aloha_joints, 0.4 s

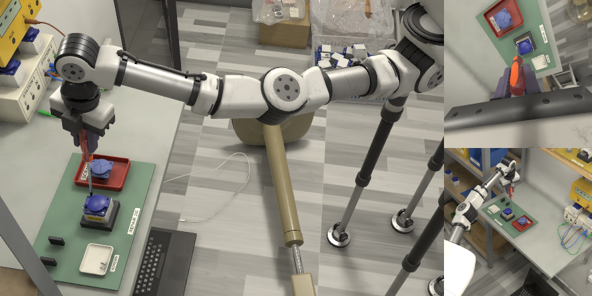R joints -14 96 63 35 -69 -102 -69, 958 -30 256, 14 -2 -99, -76 64 -12, 22. Torso joints 679. Base. Camera 883 662 1066, -18 -59 -79, -96 29 0
[-0.242, 1.676, 1.102, 0.608, -1.209, -1.783, -1.198, 0.20, 0.679, 0.000, 0.000, 0.000]

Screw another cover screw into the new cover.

[-0.232, 1.675, 1.127, 0.584, -1.227, -1.768, -0.270, 0.00, 0.678, 0.000, 0.000, 0.000]
